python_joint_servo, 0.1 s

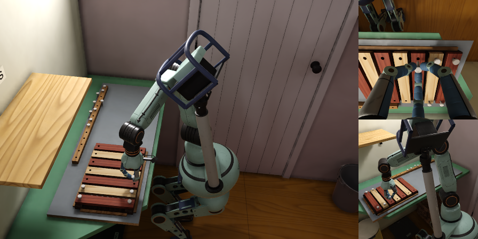R joints -53 -2 107 -12 67 2, 271 296 105, 0 0 -100, 58 81 0, 11, tips 0 -13 147, 11 7 147, -13 8 146. Torso joints 56. Base. Camera 182 1256 1262, -7 -76 -65, -100 3 6
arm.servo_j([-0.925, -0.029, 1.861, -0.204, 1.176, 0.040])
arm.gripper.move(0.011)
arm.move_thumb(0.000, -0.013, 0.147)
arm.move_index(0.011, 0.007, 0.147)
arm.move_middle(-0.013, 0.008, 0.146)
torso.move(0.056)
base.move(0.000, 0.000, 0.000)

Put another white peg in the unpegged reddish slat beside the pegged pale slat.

arm.servo_j([-0.928, -0.034, 1.890, -0.213, 1.139, 0.051])
arm.gripper.move(0.000)
arm.move_thumb(0.000, -0.003, 0.142)
arm.move_index(-0.002, -0.002, 0.139)
arm.move_middle(0.000, 0.000, 0.140)
